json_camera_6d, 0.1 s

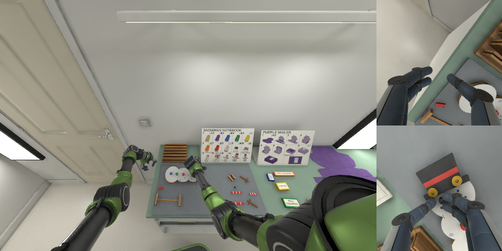R 52 353 1004, 0 73 68, -43 61 -66, 11, tips 0 -15 146, 12 14 147, -12 13 147. L -293 311 989, 0 73 68, 88 -32 35, 28, tips 0 23 145, 12 -22 147, -12 -22 146. Base. Camera 1849, 0 -73 -68
{"right": {"position": [0.052, 0.353, 1.004], "rotation": [0.901, 0.297, -0.317, -0.434, 0.614, -0.659], "gripper": 0.011, "thumb": [0.000, -0.015, 0.146], "index": [0.012, 0.014, 0.147], "middle": [-0.012, 0.013, 0.147]}, "left": {"position": [-0.293, 0.311, 0.989], "rotation": [-0.472, -0.598, 0.648, 0.882, -0.320, 0.346], "gripper": 0.028, "thumb": [0.000, 0.023, 0.145], "index": [0.012, -0.022, 0.147], "middle": [-0.012, -0.022, 0.146]}, "base": [0.000, 0.000, 0.000]}

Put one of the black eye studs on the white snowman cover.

{"right": {"position": [0.057, 0.348, 0.997], "rotation": [0.897, 0.302, -0.323, -0.442, 0.611, -0.657], "gripper": 0.011, "thumb": [0.000, -0.016, 0.146], "index": [0.012, 0.014, 0.147], "middle": [-0.012, 0.013, 0.147]}, "left": {"position": [-0.293, 0.311, 0.989], "rotation": [-0.472, -0.598, 0.648, 0.882, -0.320, 0.346], "gripper": 0.028, "thumb": [0.000, 0.023, 0.145], "index": [0.012, -0.021, 0.147], "middle": [-0.012, -0.022, 0.147]}, "base": [0.000, 0.000, 0.000]}
